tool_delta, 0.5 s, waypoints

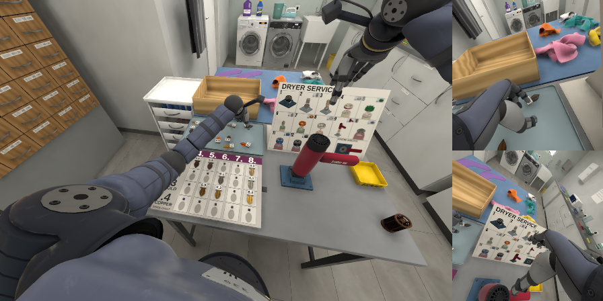R 306 208 407, 0 100 0, 46 0 89, 96, tips 15 -12 123, 21 106 124, 4 106 125, -13 107 122, -28 104 102. L 109 489 606, 36 93 0, 2 0 -100, 19, tips 15 -23 125, 16 -71 126, 6 -43 73, -10 -40 66, -21 -39 59. Base. Head 27 49. Camera 550, 0 75 66, 100 0 0

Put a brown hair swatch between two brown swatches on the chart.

R500500500 L493459518511506474500t500500500i500500500m500500500r500500500l500500499 B500500500 E500500
